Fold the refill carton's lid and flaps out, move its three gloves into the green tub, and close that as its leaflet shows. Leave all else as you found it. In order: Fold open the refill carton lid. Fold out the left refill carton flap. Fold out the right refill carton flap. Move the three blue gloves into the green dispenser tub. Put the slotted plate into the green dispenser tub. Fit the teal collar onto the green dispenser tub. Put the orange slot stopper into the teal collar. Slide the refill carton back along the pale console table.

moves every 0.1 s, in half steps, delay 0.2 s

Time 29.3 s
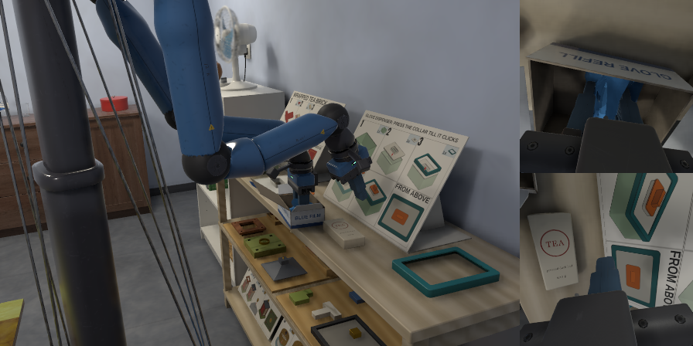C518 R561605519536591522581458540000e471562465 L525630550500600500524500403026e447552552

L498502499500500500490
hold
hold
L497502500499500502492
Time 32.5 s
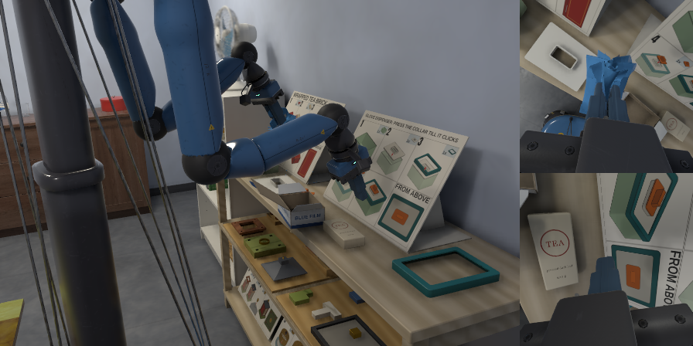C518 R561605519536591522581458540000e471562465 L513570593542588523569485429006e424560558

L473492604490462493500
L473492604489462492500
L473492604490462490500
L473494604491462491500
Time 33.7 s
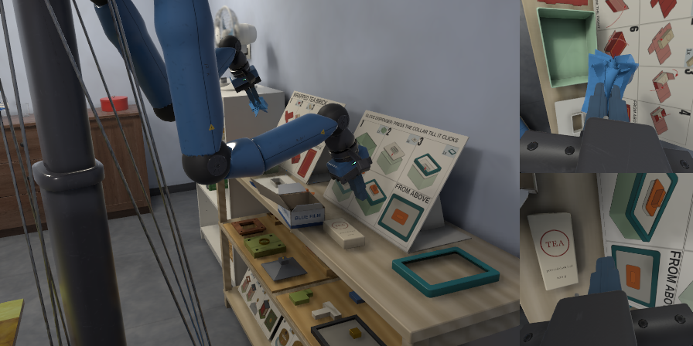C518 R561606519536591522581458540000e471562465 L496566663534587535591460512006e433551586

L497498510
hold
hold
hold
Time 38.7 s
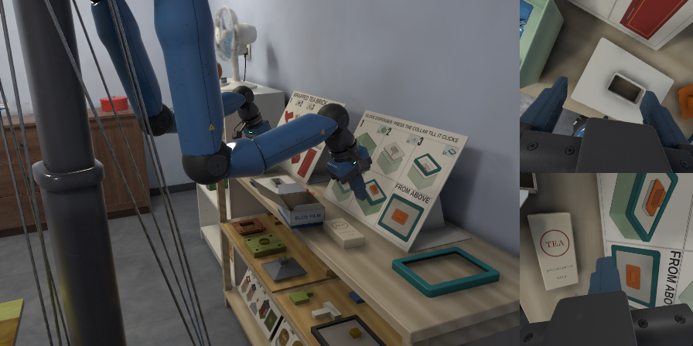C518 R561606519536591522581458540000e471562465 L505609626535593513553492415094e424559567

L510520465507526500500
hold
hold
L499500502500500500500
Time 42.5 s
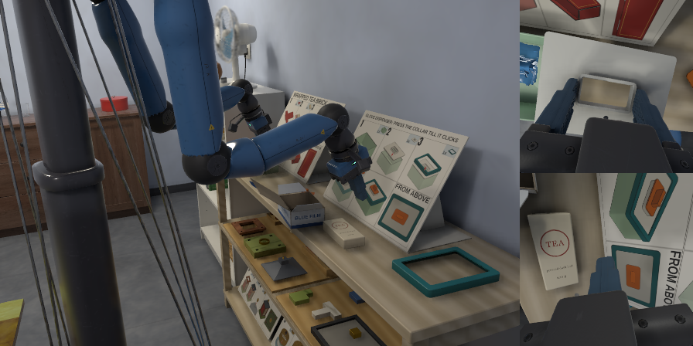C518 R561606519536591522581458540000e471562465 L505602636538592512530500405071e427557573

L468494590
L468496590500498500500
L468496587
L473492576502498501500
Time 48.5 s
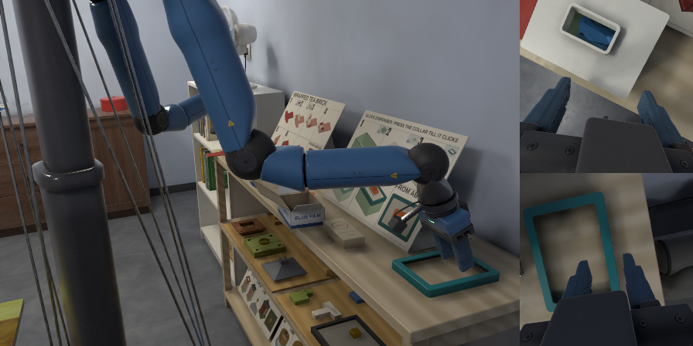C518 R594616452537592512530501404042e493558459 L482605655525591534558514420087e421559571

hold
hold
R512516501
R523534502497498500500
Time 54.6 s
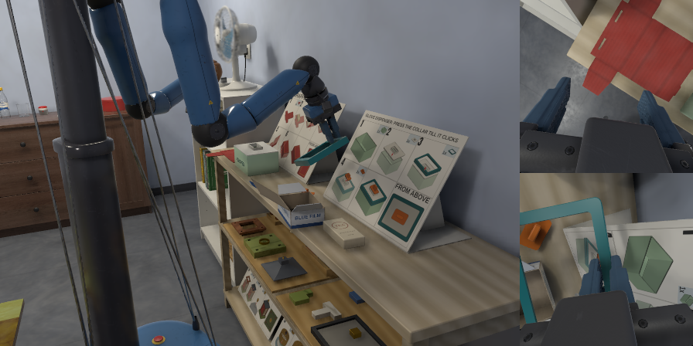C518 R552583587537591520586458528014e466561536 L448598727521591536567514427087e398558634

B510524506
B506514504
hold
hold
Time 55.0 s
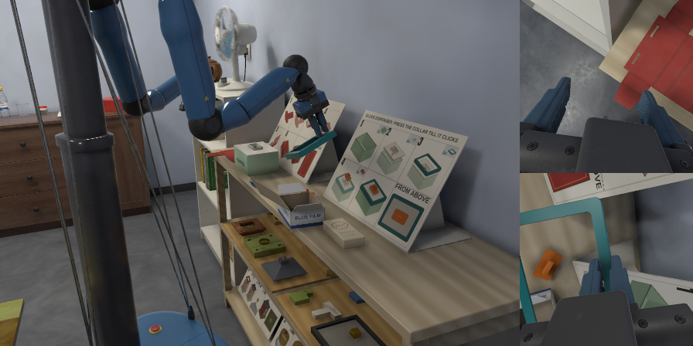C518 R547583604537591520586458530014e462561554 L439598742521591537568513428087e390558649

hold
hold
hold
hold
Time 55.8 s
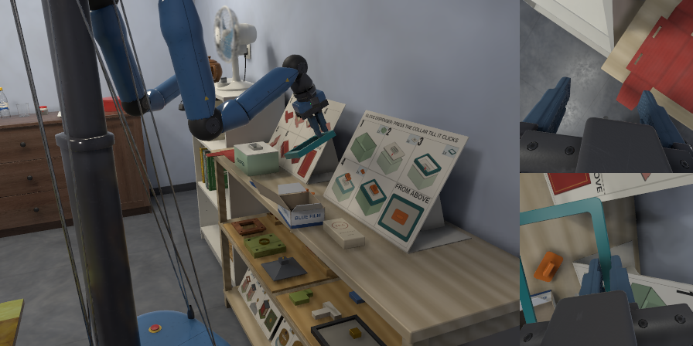C518 R547583604537591521586458530014e461561556 L439598742521591537568514428087e390559650

R481508535502500507500
R461514571503498514500
R453516585505496515500
R452518589506496517500
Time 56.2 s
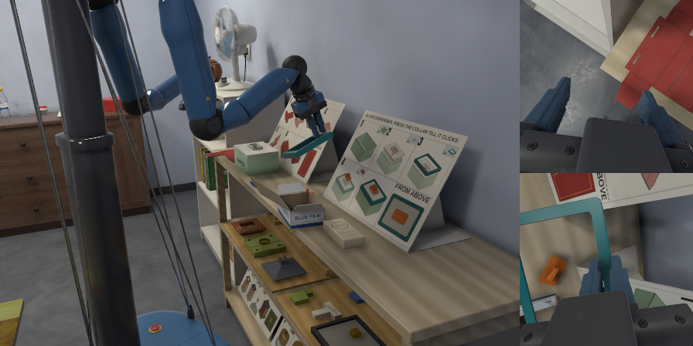C518 R544584609533592522587461530014e462561556 L439598741520591537568514428087e390558650

R449520589505498518500
R449518589506498520500
R451518588508498518500
R451518588506496517500
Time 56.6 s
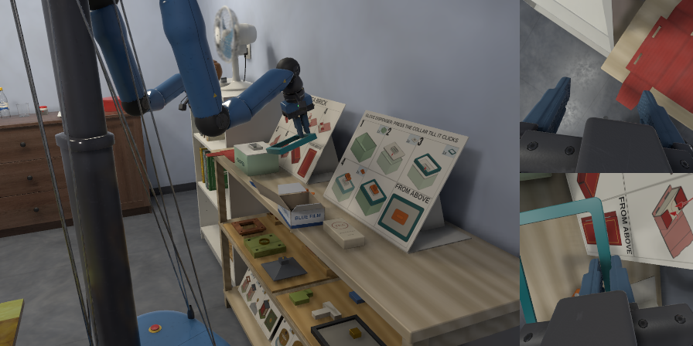C518 R533588629521594526591472530014e465560562 L439598742520591537568514428087e390559650

R451518591505496518500
R451518591506498520500
R452518589508498518500
R451516588506498517500
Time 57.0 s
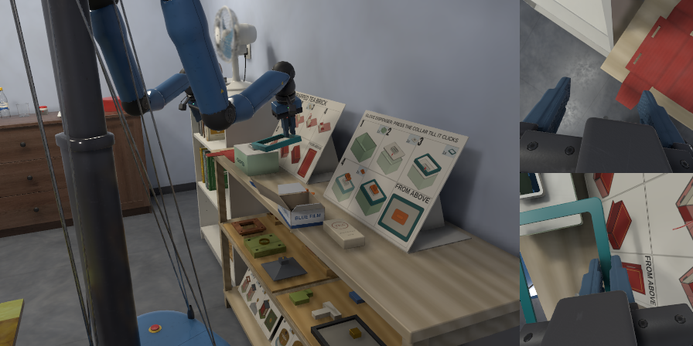C518 R523593649507595530593483532014e469557571 L439598741520591537568514428087e390559650

R452516586506498517500
R453516585506498517500
R459514576508498515500
R468510560505498513500
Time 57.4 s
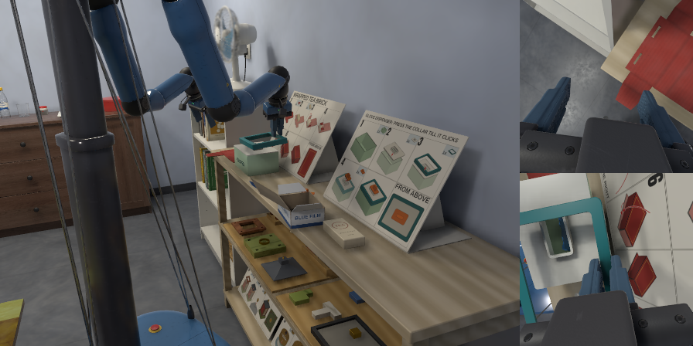C518 R512597669494594534594494532014e472553581 L439598742520591537568514428087e390559650

R483504533
R495498509503500503500
R500498500
hold
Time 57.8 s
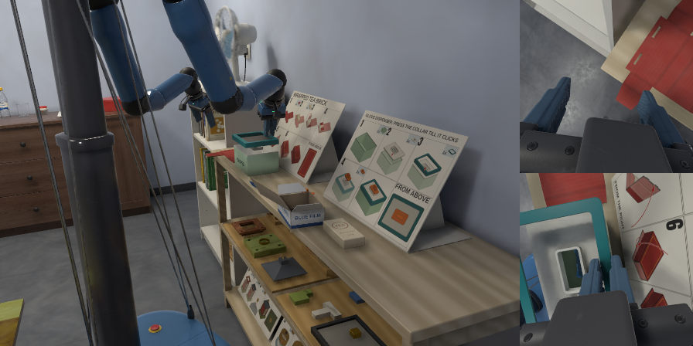C518 R506599680487592536594500533014e474549589 L439598742520591537568514428087e390558650

R500498500501500499500
R500494503510500493500
R497494506517498488500
R496504502514500491500
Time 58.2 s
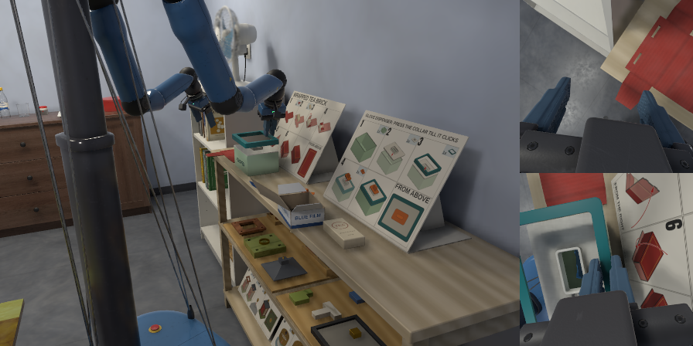C518 R506599680488592538594499533014e473550589 L439598741520591537568514428087e390558650

R497516500507500496500
R500522500503500497500
R500520500
R500510503
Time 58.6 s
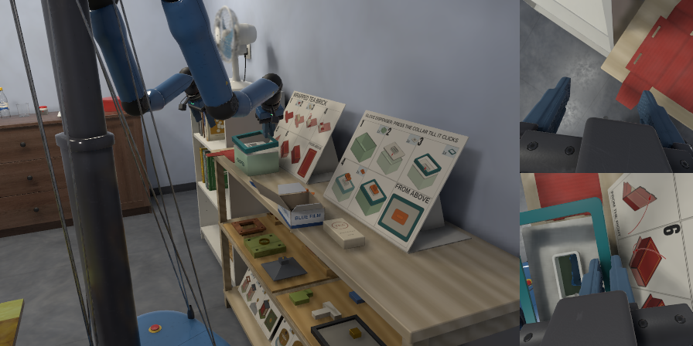C518 R505601681493589546594490533014e470552584 L439598741521591537568514428087e390559650

R503504506
R504500507
R504500507
R503506506497500503500
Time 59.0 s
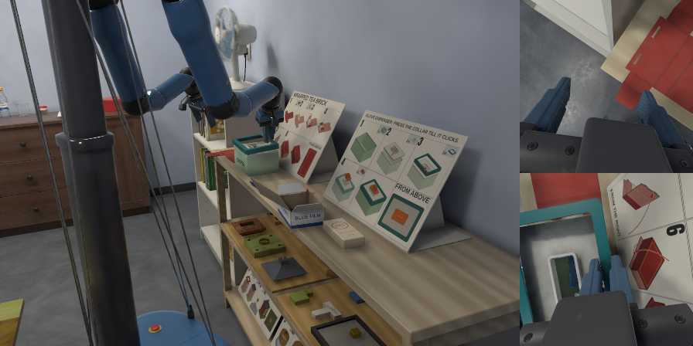C518 R506603681493589545594490533014e471552585 L439598742520591537568514428087e390558650

R503512503492500506500
R501516501490500507500
R501516501490500507500
R500514500
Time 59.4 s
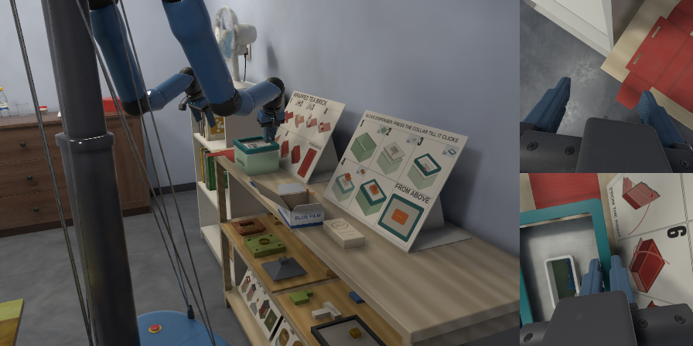C518 R506605682491590542594494533014e472551587 L439598741520591537568514428087e390559650

R500512497
hold
R498506496499500499500
hold
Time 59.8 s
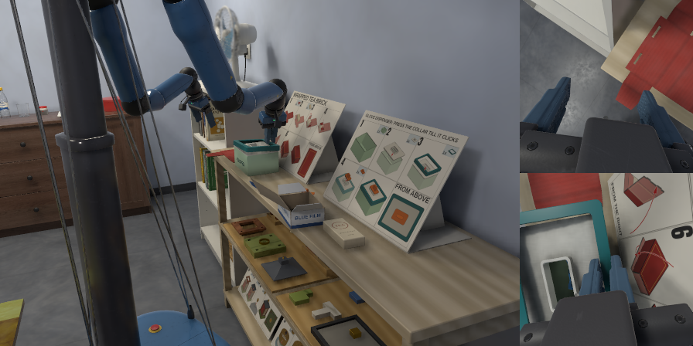C518 R507607683488591539594498533014e474548590 L439598742521591537568514428087e390558650

hold
R500482500
R501462499503500500500
R498452496511498497500
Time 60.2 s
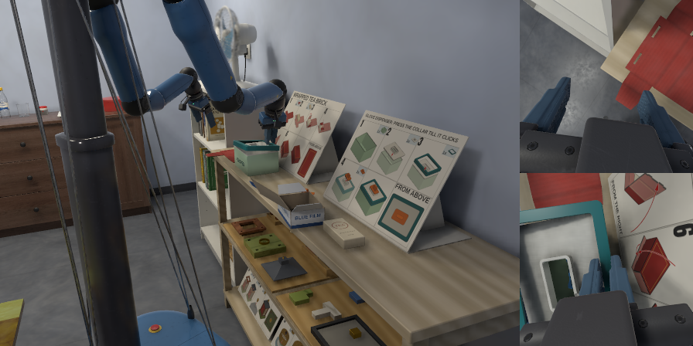C518 R507607682488592538594498533013e474549590 L439598742520591537568514428087e390559650

R497454492517498497500
R497468492513498498500
hold
hold
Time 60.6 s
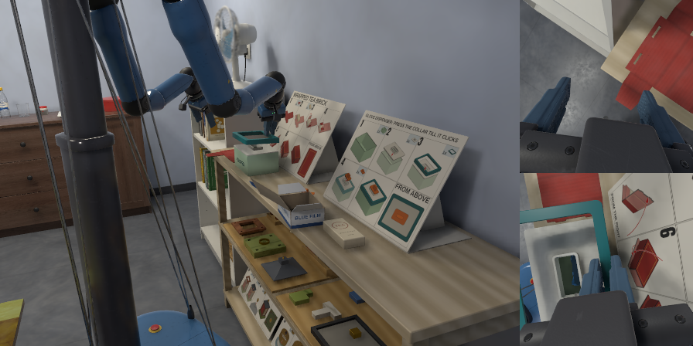C518 R506598681490588546594493534013e472551586 L439598742521591537568514428087e390559650

hold
hold
hold
R493510499496502493500
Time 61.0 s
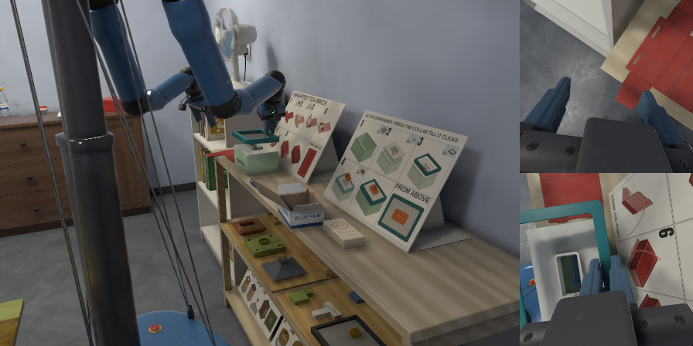C518 R506597681490588546594493534013e472552585 L439598742520591537568514428087e390558650

R486522498493502488500
R487528499495502490500
R497524500
R501514499
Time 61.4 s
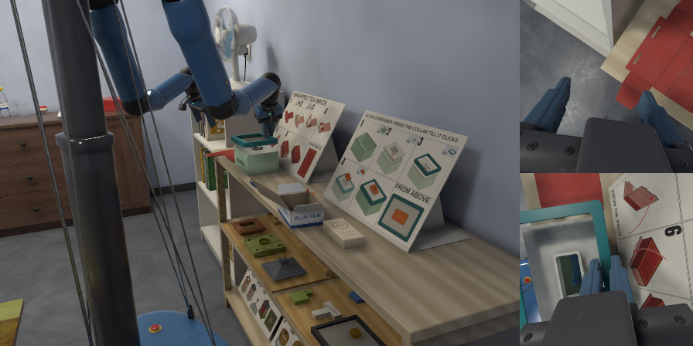C518 R504601681495590543593489534013e470552585 L439598741520591537568514428087e390559650

R506504497
R507500496
R507500496
R506506497502500504500
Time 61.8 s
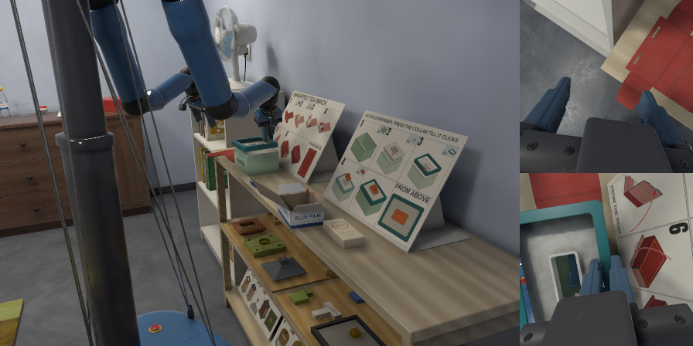C518 R505603681496590543594488533013e470553585 L439598742520591537568514428087e390558650

R503510500502500510500
R503514500503500511500
R503514500503500511500
R500512500503500508500
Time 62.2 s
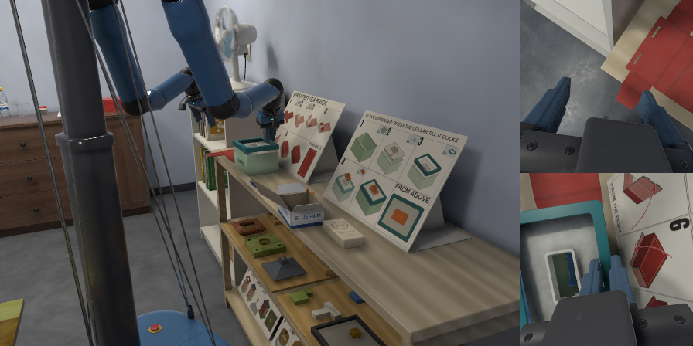C518 R506605680492589544594492533013e471552585 L439598742521591537568514428087e390559650

R500510500
R499506499
hold
hold
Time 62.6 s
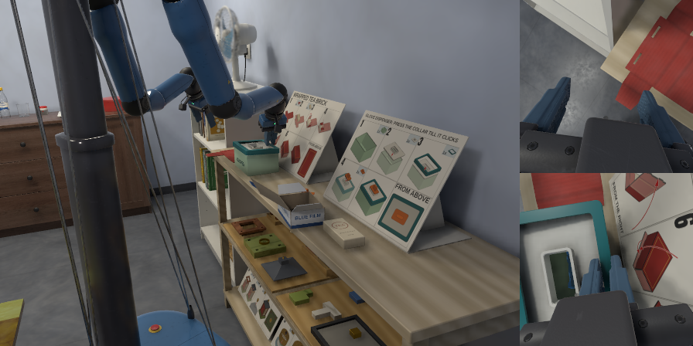C518 R506608680487588546594496533013e472552585 L439598742520591537568514428087e390558650

hold
hold
hold
R500498500500500500516
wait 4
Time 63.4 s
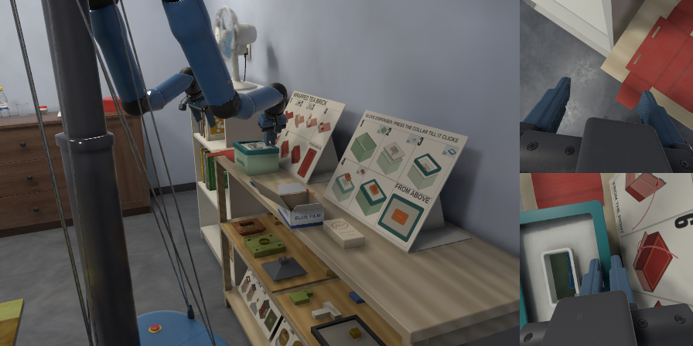C518 R506608680488588546594496533013e472552585 L439598742520591537568514428087e390558650

hold
R499496499
R500480494
R500464492496500499500
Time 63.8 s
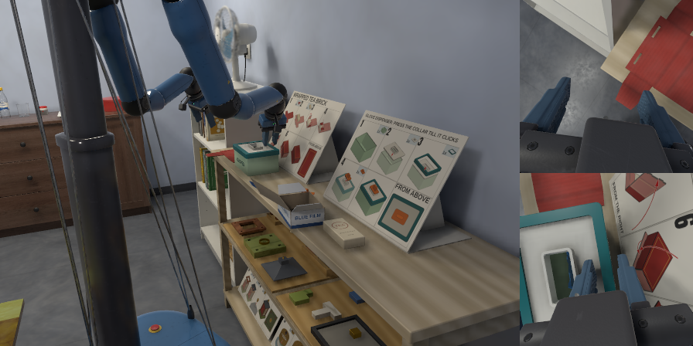C518 R506608680488588546594496533029e472552585 L439598742520591537568514428087e390558650

R488466489483500495500
R474474487469500493540
R463486487460502490540
R457494487456502489540
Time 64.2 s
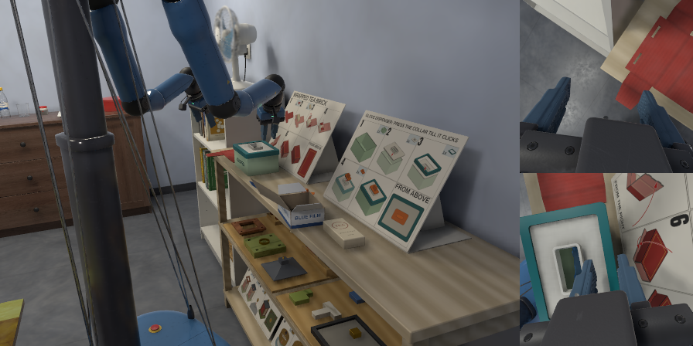C518 R505602678489591541594496533029e472552585 L439598741520591537568514428087e390558650

R453498486456502489540
R457496487460502490540
R476496491476500494530
R493498496
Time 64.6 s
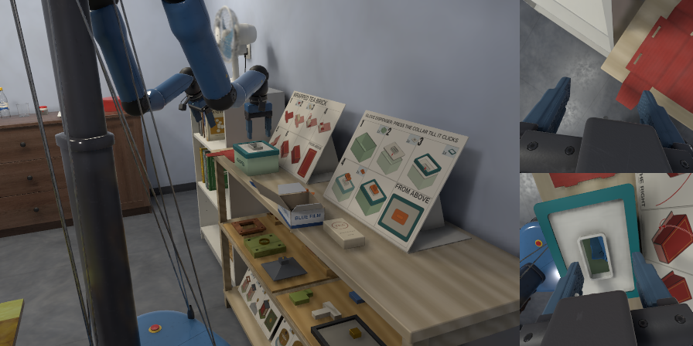C518 R495600675498600507595499532071e469547595 L439598742520591537568514428087e390558650

hold
hold
hold
hold
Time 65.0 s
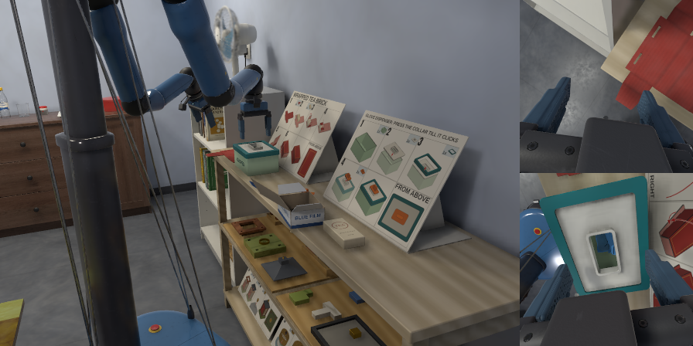C518 R493600674500600500595500533094e467545599 L439598742520591537568514428087e390559650

hold
hold
R496520499
R494538497
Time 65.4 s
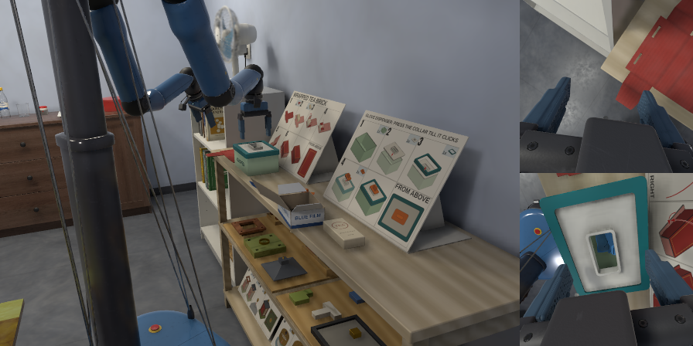C518 R493600674500600500595500533094e468545599 L439598742520591537568514428087e390559650

R496542496
R499534499
R500526500
R500518500
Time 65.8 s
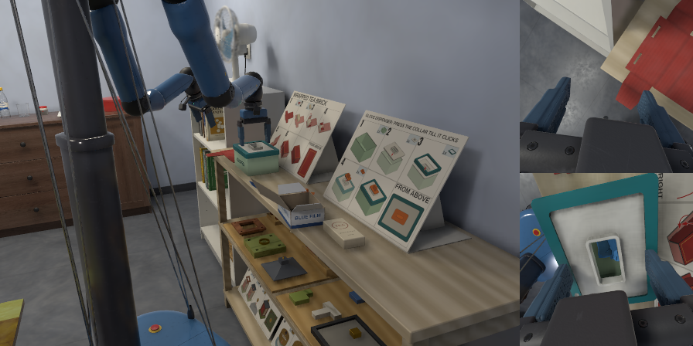C518 R492607674500600500595500533094e467546598 L439598742520591537568514428087e390559650

R499518499
R499526499
R499528499
R499524499
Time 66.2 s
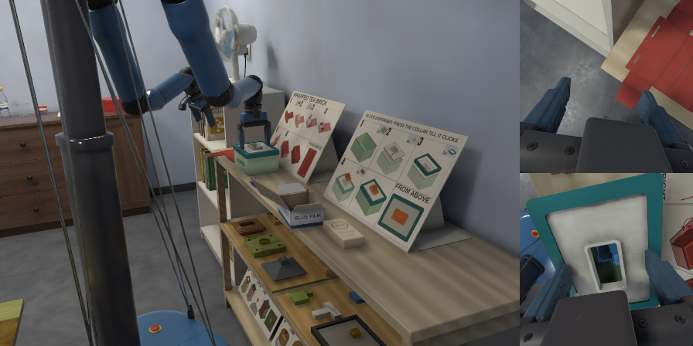C518 R492609674500600500595500533094e467545599 L439597741521590537568514428087e390558650

R499508499
R499494499500500500460
R499492499500500500460
R499494499500500500460
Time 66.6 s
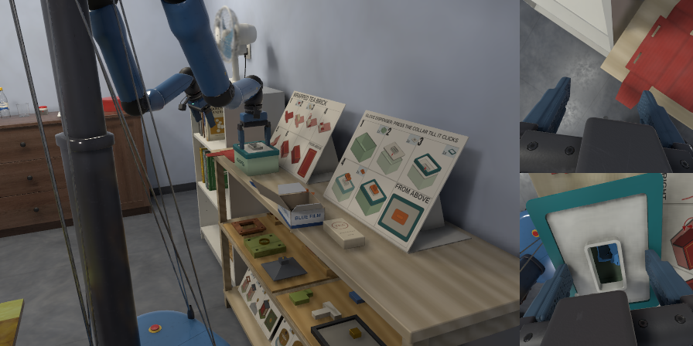C518 R492609674500600500595500533094e467545599 L439598741520591537568514428087e390559650

R499496499500500500460
R499500499501500499460
R500502500501500499460
R501502501500500500460
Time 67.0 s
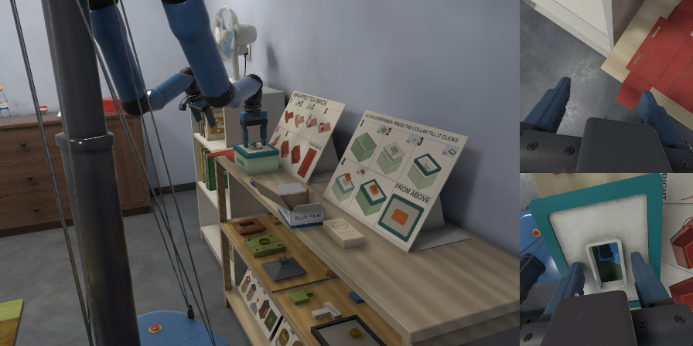C518 R492609674500600500595500533054e467546599 L439598742521591537568514428087e390559651

R501502501499500501490
R501502499500500500490
R500502497500500500490
hold
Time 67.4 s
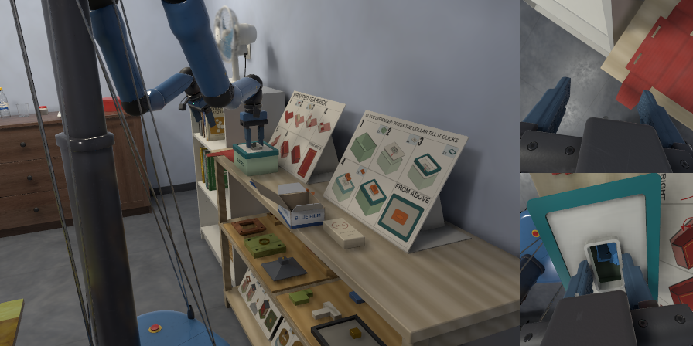C518 R492609674500600500595500533039e467546598 L439598742520591537568514428087e390558650

R500498500
R500494500
R500488500
R500486500
R500490500
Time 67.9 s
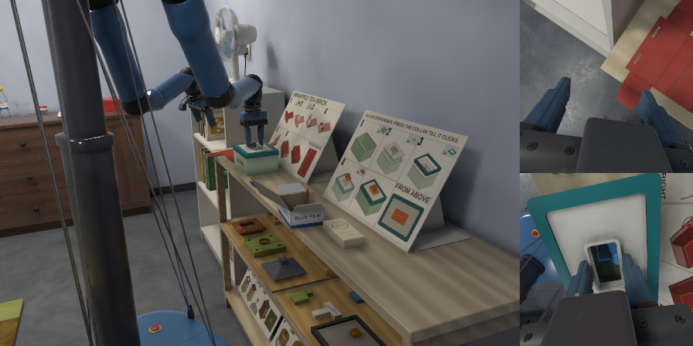C518 R492608674500600500595500533039e467546598 L439598742520591537568514428087e390559650

hold
R500494500
hold
hold
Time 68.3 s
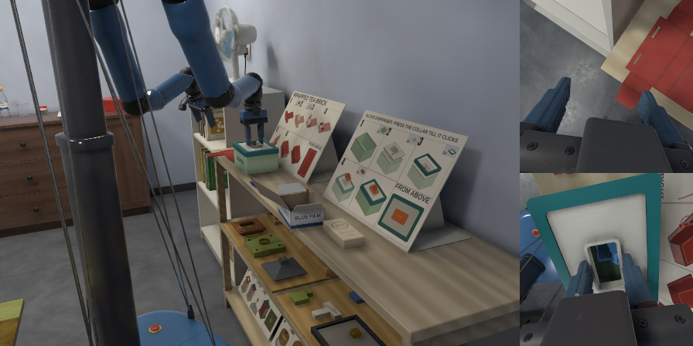C518 R492607674500600500595500533039e467546598 L439598742520591537568514428087e390559650

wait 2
R499502499
R499508499
R500510500
R500510500500500500521
